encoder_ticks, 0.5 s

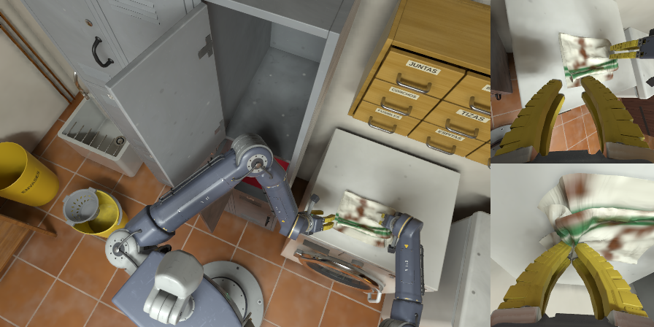R joints 60 49 -62 81 -140 86 170, 718 -405 906, 33 8 -94, -23 97 0, 2. L joints 112 -16 -138 107 45 -56 -164, 561 -190 962, 62 -38 -69, 9 -84 54, 32. Camera 131 -128 2229, 31 25 -92, 60 -80 -1
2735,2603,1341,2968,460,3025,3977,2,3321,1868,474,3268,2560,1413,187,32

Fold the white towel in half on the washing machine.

2846,2622,1324,3061,459,3162,3949,0,3321,1868,474,3267,2560,1413,187,30
